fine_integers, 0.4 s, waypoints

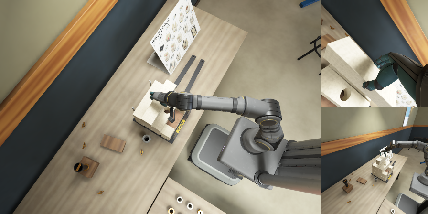R 589 129 339, 3 -5 -100, 100 -2 3, 51, tips 13 7 104, 17 71 105, 3 72 105. Base. Camera 443 367 1243, 14 -23 -96, -86 -51 0
58933,12863,33880,21977,21625,-219,5141,1279,746,10447,1737,7125,10533,348,7169,10514,0,0,0

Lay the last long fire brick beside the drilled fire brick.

58908,12823,34050,21980,21628,-229,3625,1383,3280,10041,1762,5524,10347,316,6226,10394,-6021,-3414,-14
